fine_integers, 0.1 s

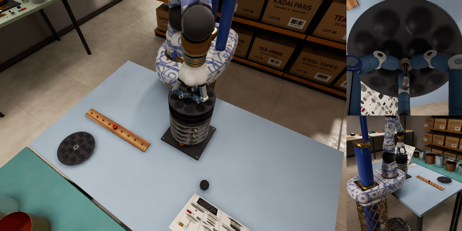R 346 205 1046, 0 0 -100, -64 77 0, 17, tips 0 -16 132, 16 9 133, -14 7 133. Base. Camera 721 378 1515, -48 -32 -82, -52 85 -3
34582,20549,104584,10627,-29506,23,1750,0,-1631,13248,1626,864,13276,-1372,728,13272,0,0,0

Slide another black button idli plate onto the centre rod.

34548,20519,105376,10628,-29508,21,1918,0,-1781,13246,1725,911,13270,-1474,783,13270,4,-19,0
